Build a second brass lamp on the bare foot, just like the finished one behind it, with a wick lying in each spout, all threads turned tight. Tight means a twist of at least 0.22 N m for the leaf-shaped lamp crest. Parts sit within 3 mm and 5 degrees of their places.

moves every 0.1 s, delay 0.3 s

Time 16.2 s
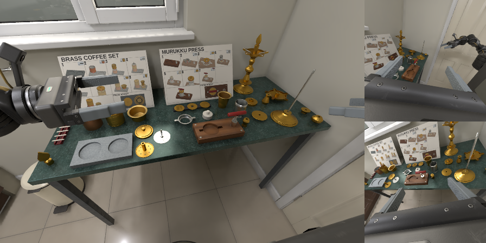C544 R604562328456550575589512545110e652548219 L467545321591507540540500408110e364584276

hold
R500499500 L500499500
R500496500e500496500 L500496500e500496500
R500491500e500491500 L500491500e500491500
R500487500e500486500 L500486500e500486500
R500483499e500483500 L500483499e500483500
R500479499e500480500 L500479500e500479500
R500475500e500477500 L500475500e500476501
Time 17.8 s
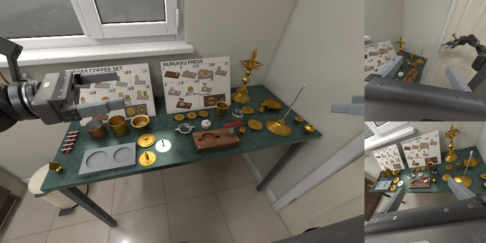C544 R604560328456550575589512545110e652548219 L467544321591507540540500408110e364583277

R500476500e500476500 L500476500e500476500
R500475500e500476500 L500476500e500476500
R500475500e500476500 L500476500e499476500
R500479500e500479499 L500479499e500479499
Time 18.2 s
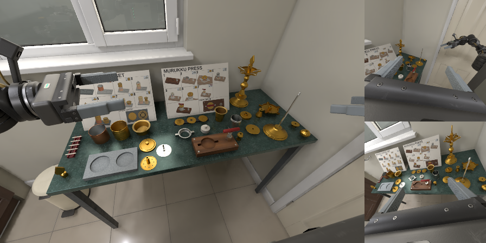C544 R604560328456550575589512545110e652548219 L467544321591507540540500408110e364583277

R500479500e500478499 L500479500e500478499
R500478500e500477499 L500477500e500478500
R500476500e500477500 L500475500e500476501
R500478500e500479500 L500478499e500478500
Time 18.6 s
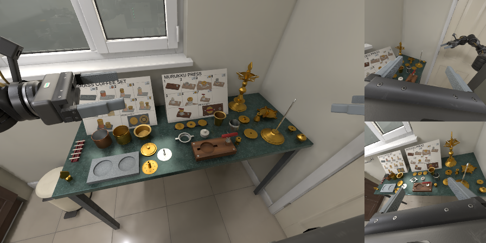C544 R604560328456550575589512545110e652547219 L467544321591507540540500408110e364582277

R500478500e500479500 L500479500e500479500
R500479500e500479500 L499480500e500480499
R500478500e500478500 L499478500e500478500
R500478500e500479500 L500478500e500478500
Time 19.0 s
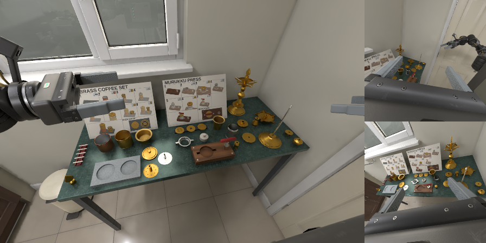C544 R604560328456550575589512545110e652548219 L467544321591507540540500408110e364583277

R500479499e500479500 L500479500e500479500
R500479499e500479499 L500479500e500479499
R500478500e500477500 L500477500e500478500
R499476500e500476500 L500476500e500476500
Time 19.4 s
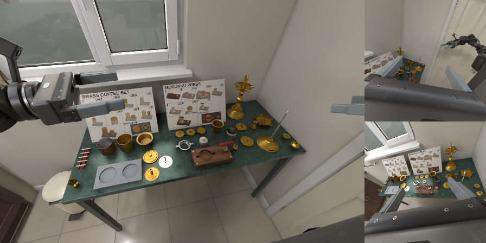C544 R604560328456550575589511545110e652548219 L467544321591507540540500408110e364583277

R499477500e500476500 L500477500e500477500
R500480500e500478499 L500481500e500480498
R500484500e500481499 L500484499e500484497
R500488500e500487499 L500489499e500488498
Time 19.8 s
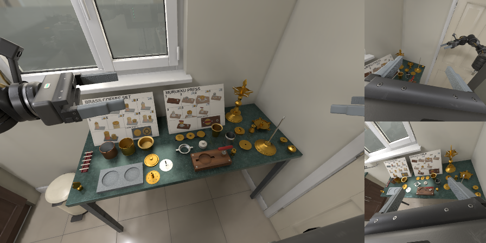C544 R604560328456550575589512545110e652547219 L467544321591507540540500408110e364582277

R500493500e500492499 L500492500e500493500
R500497500
hold
hold
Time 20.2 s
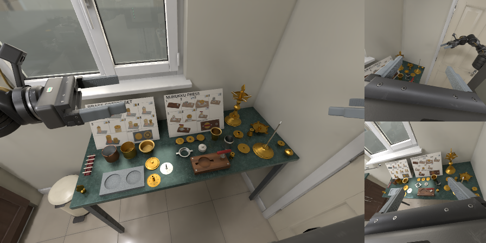C544 R604562328456550575589512545110e652549219 L467546321591507540540500408110e364585276

hold
hold
R500500501
R500503505500500501500
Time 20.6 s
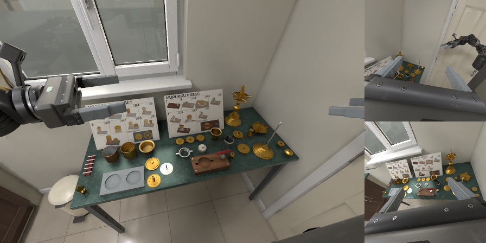C544 R604562328456550575589512545110e652548218 L467545321591507540540500408110e364585276

R499509512499499502500
R499516520498499503500e506499517
R499526528498500504500e506498523
R500535533497500505500e507498527
R501547536496501504500e507500534
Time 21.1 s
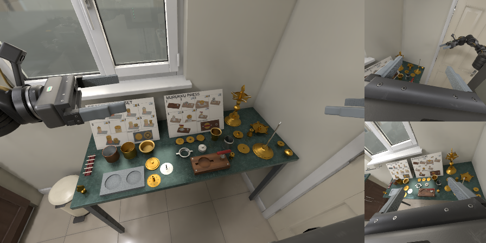C544 R604564331454549574588513546110e653549221 L467545321591507540540500408110e364585277

R503559536494503503500
R504573534493505501500
R507584527491506499500
R510594518490506496500
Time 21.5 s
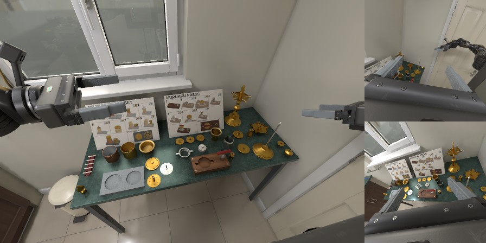C544 R604580344451550571587521544110e655548232 L467545321591507540540500408110e364584276

R513600507489506493500
R515603495489506491500e498515540
R518599484489505488500e496518535 Le500501501
R520591476489504487500
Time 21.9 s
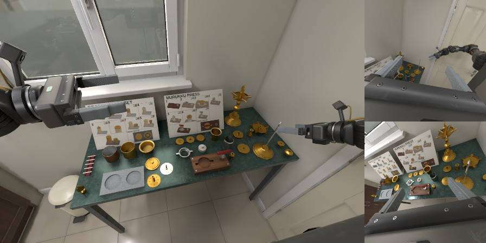C544 R607615354458560568591524535110e657551249 L467545321591507540540500408110e364584276

R521579471490502486500
R521569467491501486500
R519553471493500488500
R516539476494499491500
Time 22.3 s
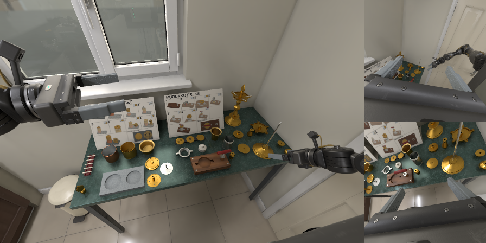C544 R614653348472576559595514526110e656557264 L467545321591507540540500408110e364584276

R511526482496499493500
R506513490
R502504496
hold
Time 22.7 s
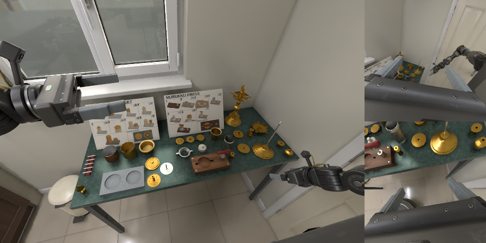C544 R622674337484584551596502526110e654562273 L467545321591507540540500408110e364584276

hold
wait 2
B500500494
B500500482
R501500499 B500500466
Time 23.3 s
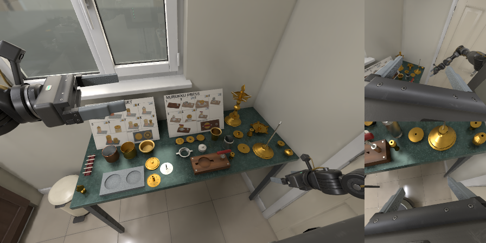C544 R623676335486585551596500526110e654563274 L467545321591507540540500408110e364584277

L502500500 B500500452
B500500440
R502500499 B500500432
B500500426
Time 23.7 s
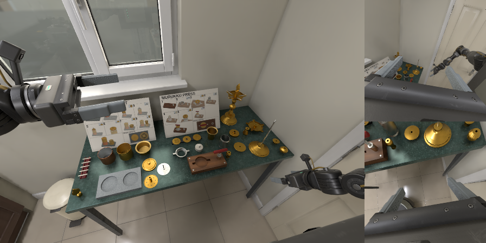C544 R623676335486585551596500526110e654563274 L467545321591507540540500408110e364584276

L500500499 B500500424
B500500427
R499500499 B500500432
B500500440
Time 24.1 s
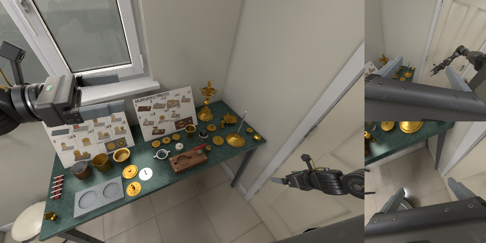C544 R623676335486585551596500526110e654563273 L467545321591507540540500408110e364584276

B500500451
B500500466
R498499501 B500500481
L497500500 B501500497
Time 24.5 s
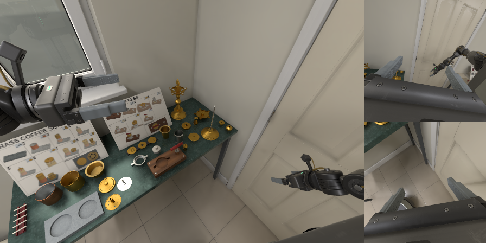C544 R623676335486585551596500526110e653563273 L467545321591507540540500408110e364584277

R498499502 B505500512
L497500500 B511500526
R498500503 B518501539
L497501503 B523501549
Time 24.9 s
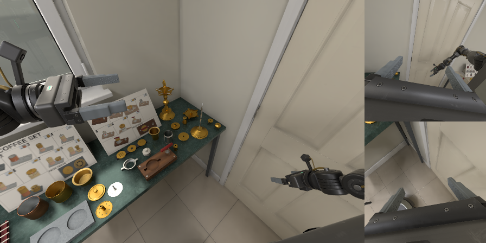C544 R622676335486585551596500526110e653563274 L467545321591507540540500408110e363584277

R497500503 B527501559
R498500501 B531502567
B534502574
B536503578
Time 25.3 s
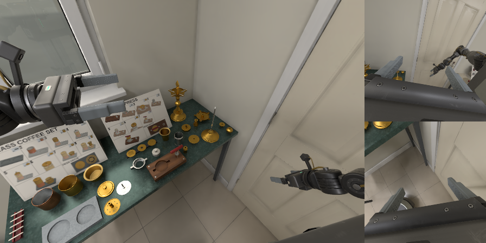C544 R622676336486585551596500526110e653563274 L467545321591507540540500408110e363584277

L498500500 B537503580
B537503580
B535503574
B532502569
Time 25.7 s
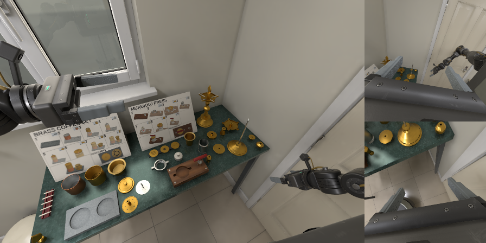C544 R622676336486585551596500526110e653563274 L467545321591507540540500408110e363584276

B529502563
B526502555
B520501544
B514501530
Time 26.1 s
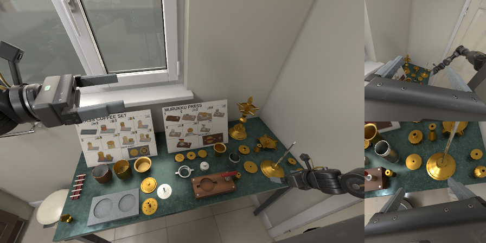C544 R622676335486585550596500526110e654563273 L467545320591507540540499408110e364584275

R502499498500500500500 L502499498 B509501518
L503499497
R502499497 L503499498
R501500498
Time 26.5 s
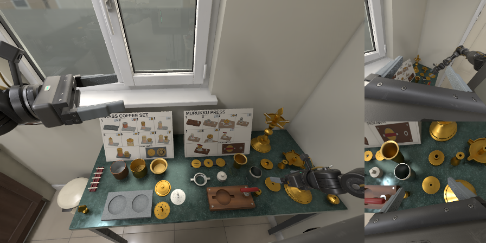C544 R622676335486585550596500526110e654563273 L467545320591507540540499408110e364584275

hold
hold
R505509498504496501486 L498515497495500498500 B500500500
R512518494508492502500 L499531492490499496500
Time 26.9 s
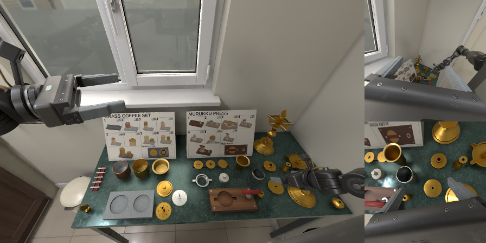C544 R622676336486585550596500526110e653563274 L467545321591507540540500408110e363584277

R516522490509490503500 L500548487485499494500
R515520491509490503500 L500559484481499493500
R511515493507493503500 L498566482479499492500
R506510496505495502500 L497568482478499492500
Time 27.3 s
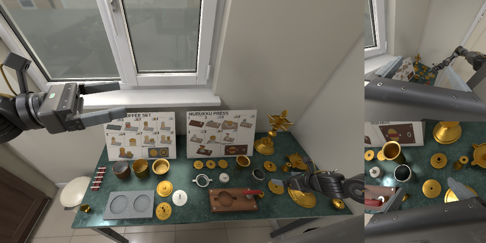C544 R625679334482582554595500531104e653565274 L467551319591507540541492409110e363589273

R502505498 L498568479477499492500
L499567476476498492500
L501565470476497491500
L502561466476496491500
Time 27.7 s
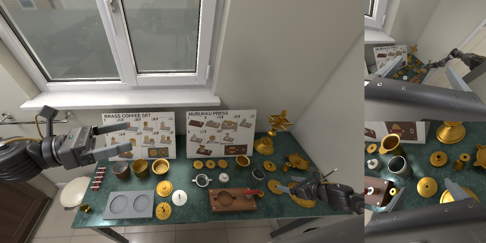C544 R629686332473576559591500541096e651572278 L466576313592509539540463416110e362606255

L503560461475495490500
L503557460475494490500
L502557461474493491500
L500556464475491491500
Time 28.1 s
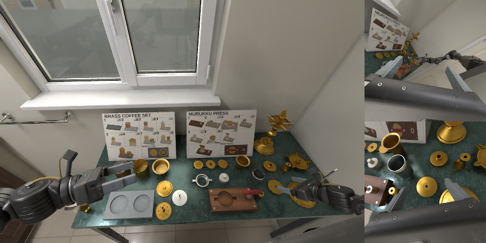C544 R629686332472575560591500542096e651572278 L466603301591511539536432436110e364618230

L498555469476489492500
L496556471476487493500
L492560474477486495500
L488565477478485497500
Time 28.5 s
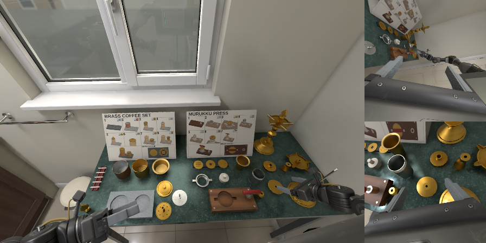C544 R630686332472575560591500542096e651572278 L467626286589513544530410467110e369621204

L482568482480485500500
L479568486482486502500
L476568489484486504500
L475569489484486504500
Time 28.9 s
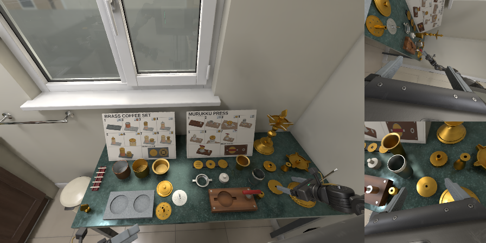C544 R629686332472575560591500542096e651572278 L464651275580523555525403504110e375620185

L475568487484486505500
L475568485484486505500
L475567482485486506500
L474567478485487507500
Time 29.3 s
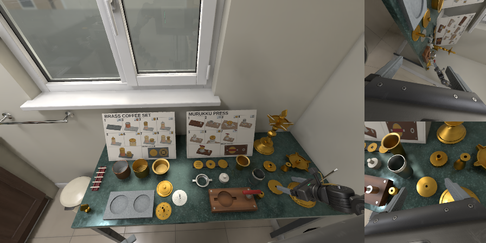C544 R629686332472575560591500542096e651572278 L453682269566541563524409534110e384622176

L474566475485488507500
L474564473486488507500
L474564472486488508500
L475563471485488508500
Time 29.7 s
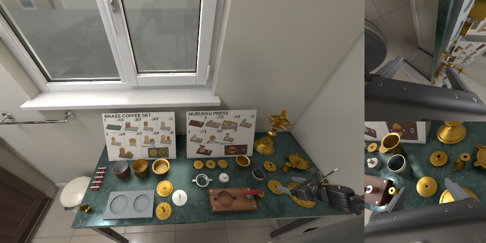C544 R629686332472575560591500542096e651572278 L444706262552557564523419554110e390625174

L476563468484488508500
L478561464484488508500
L484557457483489508500
L489554451481489508500
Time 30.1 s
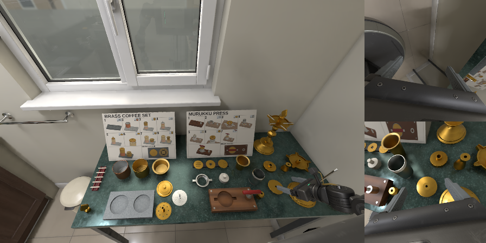C544 R629686332472575560591500542096e651572278 L434733251535574558519434573110e398630175

L494550446480490509500
L496545446480491509500
L499539450482492507500
L499533457485493506500
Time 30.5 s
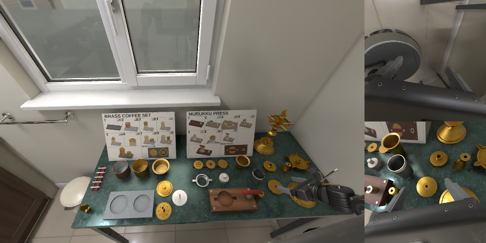C544 R629686332473576560591500542096e651572278 L427757234519588543512455588110e409637180

L499527465488494505500
L499521473490495504500
L499513484493497503500
L500507491496498502500
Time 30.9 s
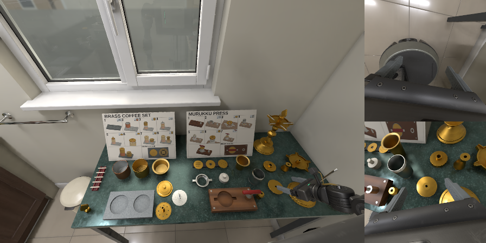C544 R629686332472575560591500542096e651572278 L425773213505598521505478598110e420643188

L500503496
hold
L499501500
hold
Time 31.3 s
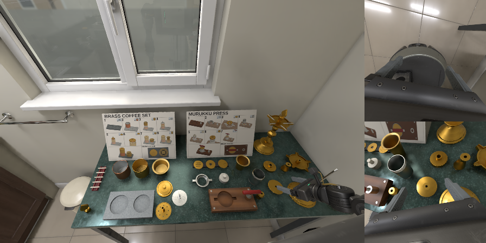C544 R629686332472576560591500542096e651572278 L425779205500599512500488599110e426647197

hold
hold
R498510503
R495521506
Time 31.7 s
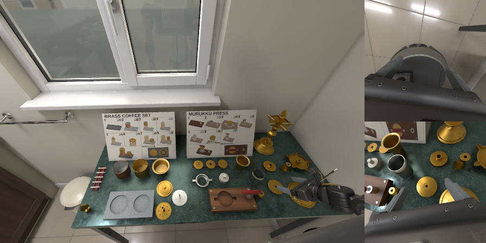C544 R629686332472575560591500542096e651572278 L425780205500599511500489599110e427648199

R494529509
R494530509
R495529508
R496526505
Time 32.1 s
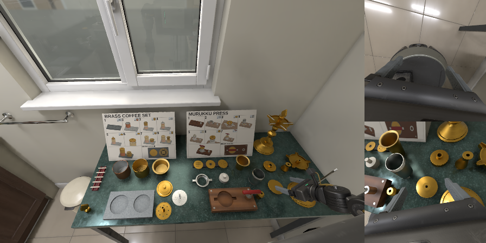C544 R629690333472575559591500542096e649576281 L425780205500599511500489599110e427648199

R497519503
R498512501
R500506500
hold
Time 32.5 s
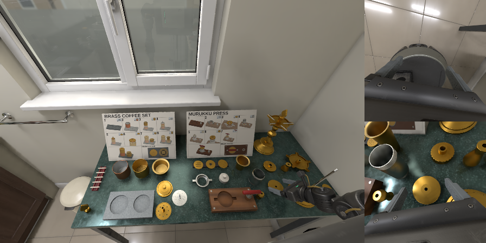C544 R627702336472575559591500542096e644588285 L425780205500599511500489599110e427647198

R500500500
hold
hold
R500500500500500500460
